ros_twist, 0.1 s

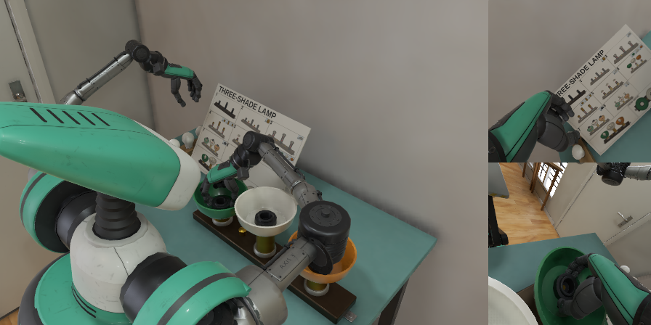R 416 158 94, 0 -1 -100, -55 84 -1, 48, tips 15 15 124, 24 78 125, 6 78 125, -10 40 60, -21 40 54. L 538 429 273, 15 -3 -99, -96 25 -15, 27, tips 15 -25 125, 21 -68 125, 4 -67 125, -13 -68 122, -27 -71 109. Base. Camera -137 -504 823, 57 59 -57, 71 -71 -1

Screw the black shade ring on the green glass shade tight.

right_twist: {linear: {x: 0.000, y: 0.000, z: 0.000}, angular: {x: 0.00, y: -0.04, z: -1.83}}
right_gripper: {position: 0.033}
right_thumb: {thumb_x: 0.000, thumb_y: 0.000, thumb_z: 0.000}
right_index: {index_x: 0.000, index_y: 0.000, index_z: 0.000}
right_middle: {middle_x: 0.000, middle_y: 0.000, middle_z: 0.000}
right_ring: {ring_x: 0.002, ring_y: 0.004, ring_z: -0.013}
right_little: {little_x: -0.002, little_y: 0.006, little_z: -0.010}
left_twist: {linear: {x: 0.000, y: 0.000, z: 0.000}, angular: {x: 0.00, y: 0.00, z: 0.00}}
left_gripper: {position: 0.027}
left_thumb: {thumb_x: 0.000, thumb_y: 0.000, thumb_z: 0.000}
left_index: {index_x: 0.000, index_y: 0.000, index_z: 0.000}
left_middle: {middle_x: 0.000, middle_y: 0.000, middle_z: 0.000}
left_ring: {ring_x: 0.000, ring_y: 0.000, ring_z: 0.000}
left_little: {little_x: 0.000, little_y: 0.000, little_z: 0.000}
cmd_vel: {linear: {x: 0.000, y: 0.000}, angular: {z: 0.00}}
